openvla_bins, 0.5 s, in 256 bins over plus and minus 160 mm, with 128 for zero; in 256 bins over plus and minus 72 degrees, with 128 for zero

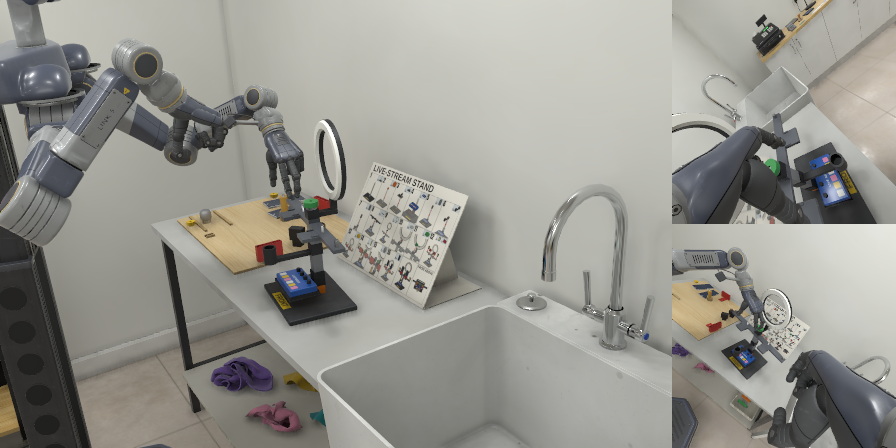R -262 -130 1335, -3 88 48, 78 -28 56, 23, tips 16 20 107, 17 74 107, 6 43 74, -10 40 66, -22 39 59. L -132 -90 1731, 7 93 35, -49 -27 83, 96, tips 15 12 123, 23 -101 126, 6 -106 125, -10 -40 66, -22 -39 59. Base. Camera 828, -8 -93 -36

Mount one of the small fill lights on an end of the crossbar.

128 127 129 128 128 128 61 128 128 128 128 128 128 128 128 128 128 128 128 128 128 128 128 128 129 128 128 128 255 128 128 128 128 128 128 128 128 128 128 128 128 128 128 128 130 228 109
